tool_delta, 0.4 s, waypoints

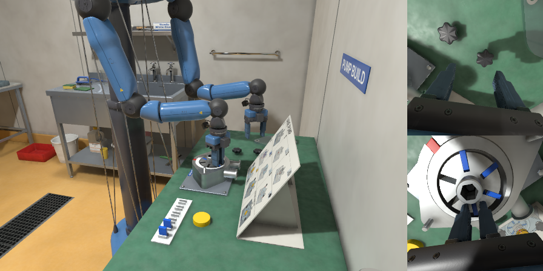R 50 513 965, 0 100 0, 71 0 70, 18. L 233 481 1173, 0 100 0, 96 0 28, 66. Base. Camera 596, -1 38 92, 100 2 0

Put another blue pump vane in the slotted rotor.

R496490475500500500504 L500499499 B500500500
